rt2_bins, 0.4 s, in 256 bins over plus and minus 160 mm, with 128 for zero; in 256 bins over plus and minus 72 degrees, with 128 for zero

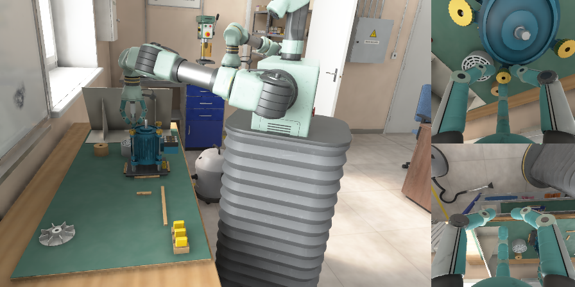R 329 -413 315, 0 1 -100, 5 100 1, 31, tips 0 -23 147, 20 12 146, -20 12 147. L 606 -4 199, 0 0 -100, -52 85 0, 31, tips 0 23 147, 20 -12 146, -20 -12 146. Base. Camera -54 1015 576, 27 -89 -36, -95 -31 6

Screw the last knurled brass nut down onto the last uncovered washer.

0 128 128 128 128 128 128 199 128 128 128 128 128 128 128 128 128 128 128 128 128 128 156 223 128 124 128 125 129 128 131 130 128 128 128 128
